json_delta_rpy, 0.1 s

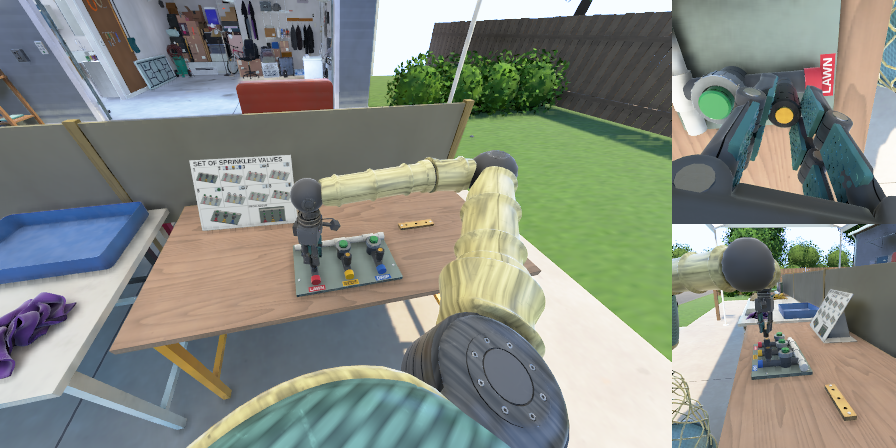R 525 -311 113, 0 1 -100, -63 77 1, 24. Base. Head -41 41. Camera 114 -56 663, 57 -49 -65, -65 -76 0

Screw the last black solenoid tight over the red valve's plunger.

{"arm": {"position": {"x": -0.3, "y": 0.0, "z": -2.2}, "grip": 0.16}}
